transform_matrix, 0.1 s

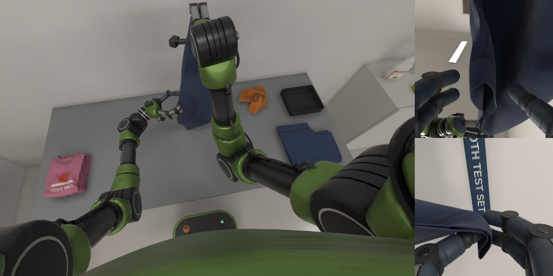R 629 -80 699, 100 0 -5, 5 0 100, 0, tips 0 -5 141, 12 8 145, -12 7 144. L 589 15 388, -8 -95 31, 100 -9 0, 53, tips 0 36 145, 12 -35 146, -12 -35 146. Base. Camera 96 -11 1027, 43 -8 -90, -18 -98 0
right matrix: 0.002 0.051 0.999 0.629 1.000 -0.005 -0.002 -0.080 0.005 0.999 -0.051 0.699; gripper: 0.000; thumb: 0.000 -0.005 0.141; index: 0.012 0.008 0.145; middle: -0.012 0.007 0.144
left matrix: -0.030 0.996 -0.080 0.589 -0.308 -0.086 -0.947 0.015 -0.951 -0.004 0.310 0.388; gripper: 0.053; thumb: 0.000 0.036 0.145; index: 0.012 -0.035 0.146; middle: -0.012 -0.035 0.146
base: 0.000 0.000 0.000

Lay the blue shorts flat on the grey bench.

right matrix: 0.002 0.050 0.999 0.628 1.000 -0.005 -0.001 -0.080 0.005 0.999 -0.050 0.700; thumb: 0.000 0.013 0.131; index: 0.012 -0.009 0.137; middle: -0.012 -0.009 0.136
left matrix: -0.030 0.996 -0.079 0.589 -0.310 -0.085 -0.947 -0.002 -0.950 -0.004 0.311 0.393; thumb: 0.000 0.035 0.145; index: 0.012 -0.034 0.146; middle: -0.012 -0.035 0.147
